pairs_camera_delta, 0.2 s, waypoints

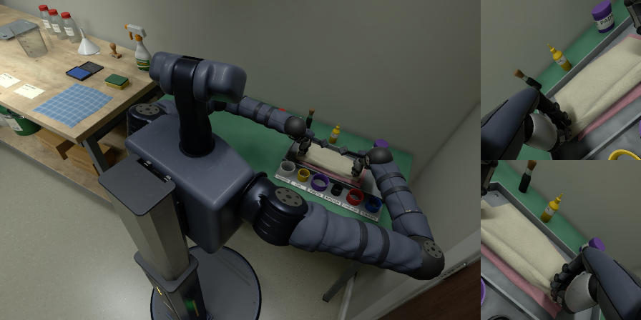R 434 45 1070, -3 65 76, 35 -70 62, 0, tips 16 34 123, 23 44 123, 5 44 124, -10 43 56, -22 42 51. L 248 -35 1132, -3 65 76, -59 60 -54, 0, tips 17 -34 124, 24 -48 125, 7 -47 126, -10 -43 56, -22 -42 51. Base. Camera 867, 3 -66 -75

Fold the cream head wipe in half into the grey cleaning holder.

R: position x=-8 y=+21 z=+3 rotation rx=+0.0 ry=-0.1 rz=+0.1 thumb thumb_x=+1 thumb_y=+4 thumb_z=-2 index index_x=-1 index_y=-2 index_z=-1 middle middle_x=+0 middle_y=-2 middle_z=-2 ring ring_x=+0 ring_y=+0 ring_z=+0 little little_x=+1 little_y=-1 little_z=+1 | L: position x=-8 y=+21 z=+3 rotation rx=+0.0 ry=-0.1 rz=+0.1 thumb thumb_x=+0 thumb_y=-11 thumb_z=-3 index index_x=-2 index_y=+7 index_z=-3 middle middle_x=-1 middle_y=+5 middle_z=-3 ring ring_x=+0 ring_y=+0 ring_z=+0 little little_x=+1 little_y=+0 little_z=+0 | base forward=+0 left=+0 turn_left=+0.0
